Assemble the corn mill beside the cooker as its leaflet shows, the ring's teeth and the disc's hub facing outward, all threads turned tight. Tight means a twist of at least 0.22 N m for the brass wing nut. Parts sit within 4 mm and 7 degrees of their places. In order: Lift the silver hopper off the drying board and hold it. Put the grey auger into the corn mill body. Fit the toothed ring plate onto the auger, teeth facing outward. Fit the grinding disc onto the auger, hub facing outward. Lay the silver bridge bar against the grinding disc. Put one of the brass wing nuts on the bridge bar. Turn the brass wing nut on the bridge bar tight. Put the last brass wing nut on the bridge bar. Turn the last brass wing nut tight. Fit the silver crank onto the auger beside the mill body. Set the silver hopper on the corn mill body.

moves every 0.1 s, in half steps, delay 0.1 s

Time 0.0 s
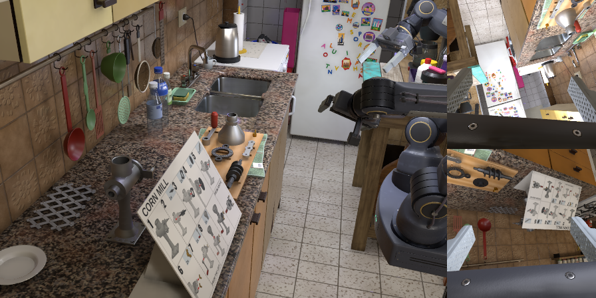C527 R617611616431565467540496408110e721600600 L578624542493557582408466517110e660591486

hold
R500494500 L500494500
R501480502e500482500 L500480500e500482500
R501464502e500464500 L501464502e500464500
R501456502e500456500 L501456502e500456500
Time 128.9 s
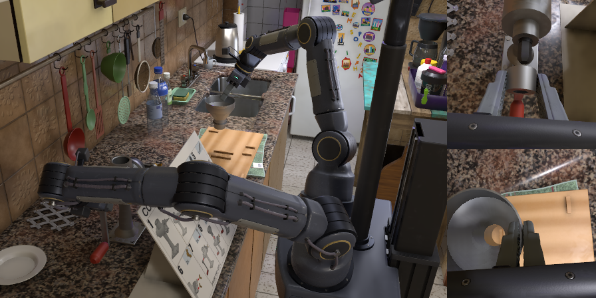C527 R501662666450586506524508597004e568582600 L426669500518571568597499475033e489615435

L504496509
L506496509
L506496509
L504498509
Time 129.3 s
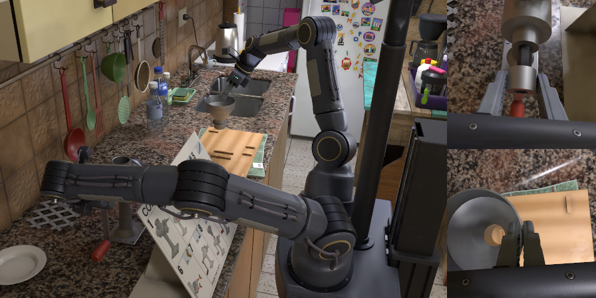C527 R501662666450586506524508597004e568582600 L427669503518571568597500475033e489614436

L504498509
L504498509
R502498500 L504498509
L504498509
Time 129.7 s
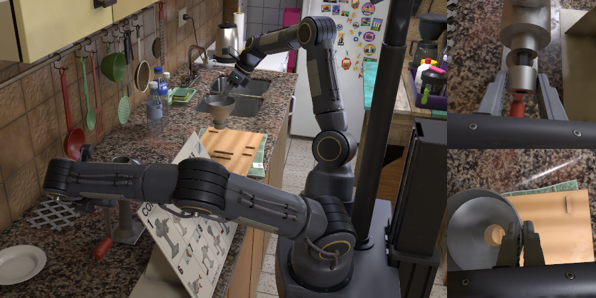C527 R501662666450586506524508597004e568582600 L428669505518571568597499474033e489614437

L504498509
L504498509
L504498509
L504498509
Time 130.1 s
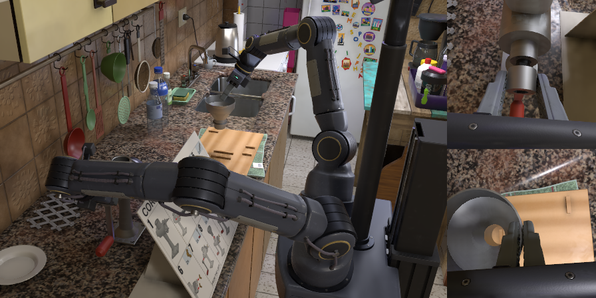C527 R501662666450586506524508597004e568582600 L428669507518571568597499475033e489613437

L504498507
hold
L502498501
hold
hold
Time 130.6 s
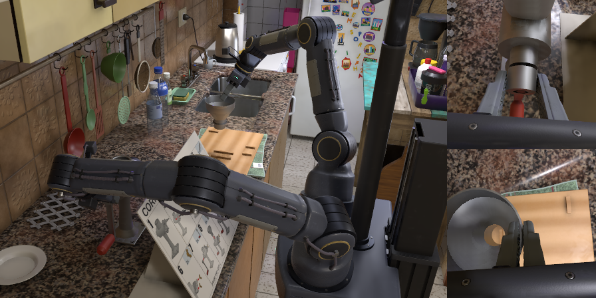C527 R501662666450586506524508597004e568582600 L429669508518571568597499475033e489613438

L502498501500498502537
hold
L502498501500500500500
L502500500
hold
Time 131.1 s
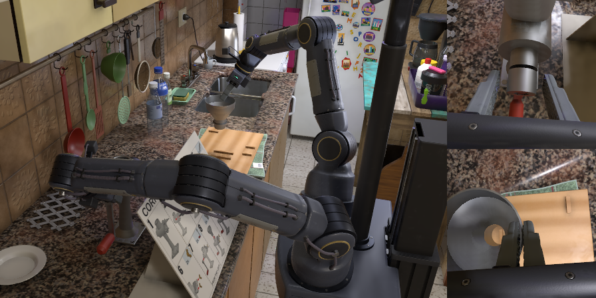C527 R501662666450586506524508597004e568582600 L429669509518571568597500475063e489613438

hold
R498492490498500500500 L501498498
R493482479495498497500 L501496498
R482466457489494496500 L501494494
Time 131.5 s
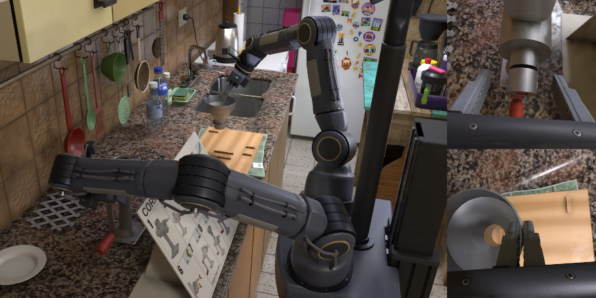C527 R500661665450586505524508597004e568582599 L429669509518571568597500475070e489613438

R468448432484492493500 L500492492
R459436413481492490500 L500490490
R456428408483492490500 L499488488
R456428408487494489500 L499486486
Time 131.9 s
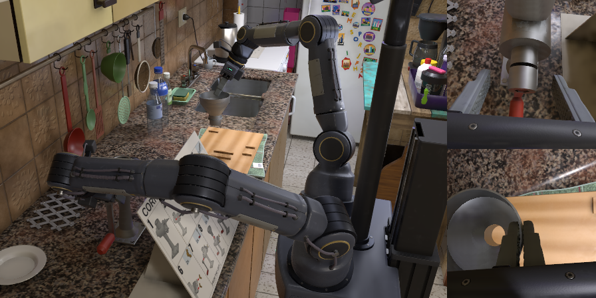C527 R493650650456589492519518596004e569580595 L428668507518571568597500475070e490613437

R453428406491494490500 L498482484
R453434406495496489500 L498480482
R451440405497498488500 L499478480
R450454401502500489500 L499480480
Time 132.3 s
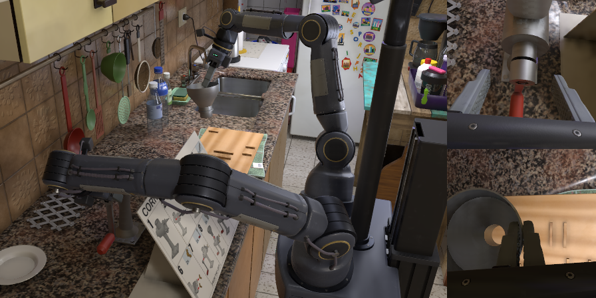C527 R483635630464592486518521596004e567579591 L427664504518571568597500475070e490612437

R447468397504500489500 L500478482
R444476394506502490500 L500478482
R442480394507504494500 L499478480
R443480398510504500500e463498455 L499476480
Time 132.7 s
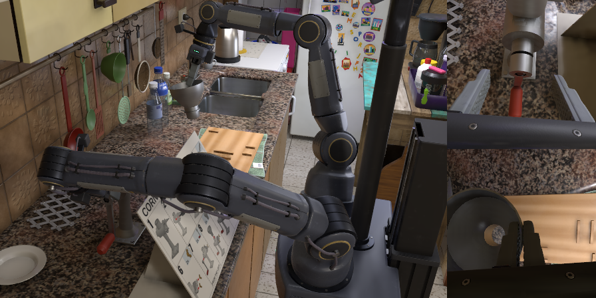C527 R470629608471595491521516597004e560578584 L427660499518571568597500475070e491611436

R440478395512506506500 L502474481
R439476395511508510500 L502476481
R439476397509508514500 L501476479
R439478399511508520500 L502476481
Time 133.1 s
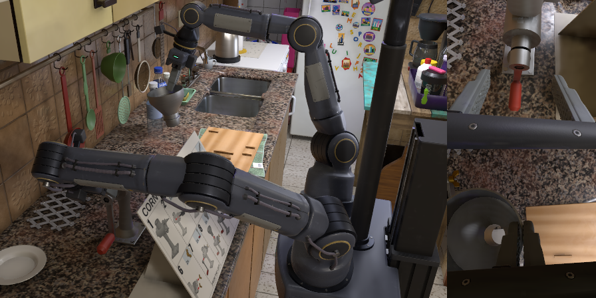C527 R457624585467594501525508596004e553578574 L426655495518571568597500475070e492610435

R439476399508510525500 L502476481
R446480402505508523500 L502476481
R454488408502506518500 L500476482
R467496419501502512500 L503478485
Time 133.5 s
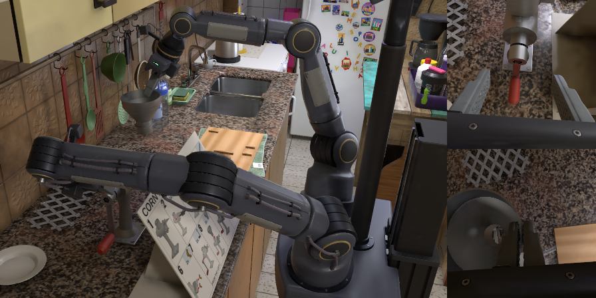C527 R444621563453588509530507595004e549578562 L426650491518571568597500475070e493610435

R477502427 L503480487
R484506432500500502500 L504484489
R485508436 L502486491
R489506445 L503490495
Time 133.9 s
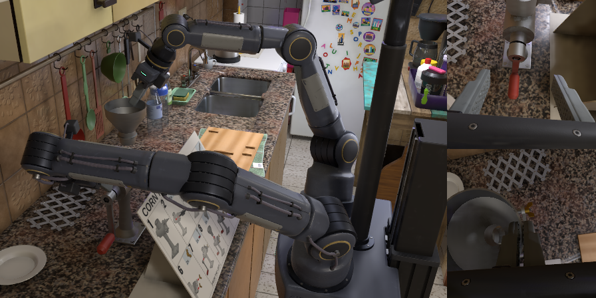C527 R438622545450586510531507595004e544581554 L426646487518571568597500475070e493609435

R493504463 L501492498
R498500482
R503498493
R504498499
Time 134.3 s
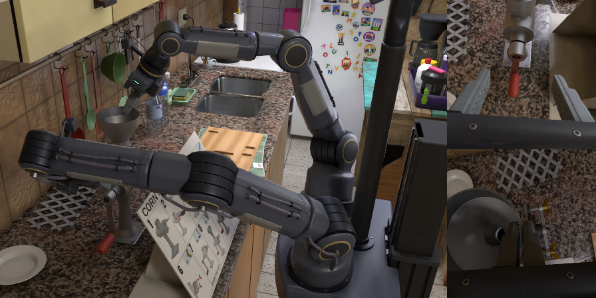C527 R437623540450586510531507595004e543582551 L426645487518571568597500475070e493609435

hold
hold
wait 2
R505498505 L505498505500500502500
R506498507
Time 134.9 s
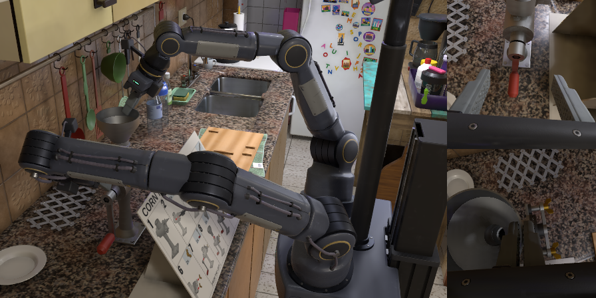C527 R437623540450586510531507595004e543582551 L426645487518571568597500475070e493609435

L505496503
R503498503
hold
hold
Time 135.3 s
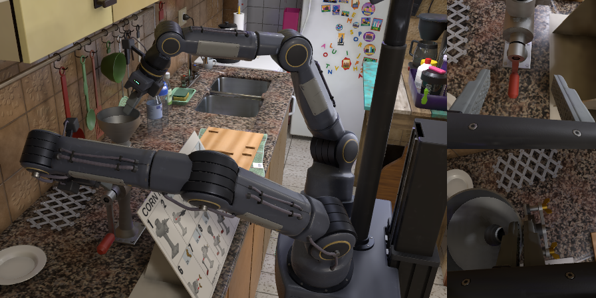C527 R437623540450586510531507595004e543582552 L426645487517571569597501475070e493609435

hold
R502500500
R502502500499500502500
R501504498
R502506500
R502508500
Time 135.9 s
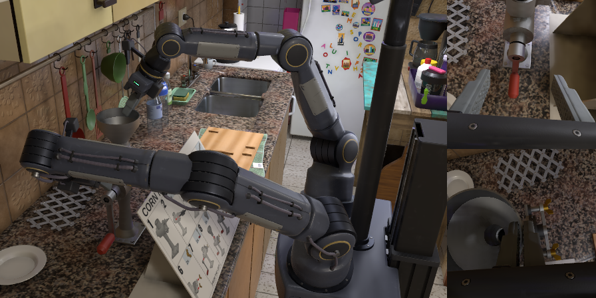C527 R436624540449585510531508595004e543582551 L426645487517571569597501475070e493609435

R502508501
R502508501
R502508501
R504510501
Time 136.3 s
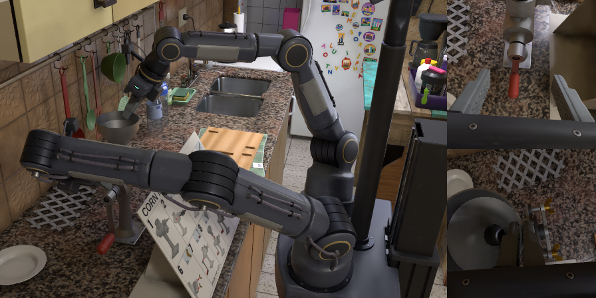C527 R436626540449585509531508595004e543582551 L426645487517571569597501475070e493609435

R504510501
R502508501
R502508501
R504508501498500500500
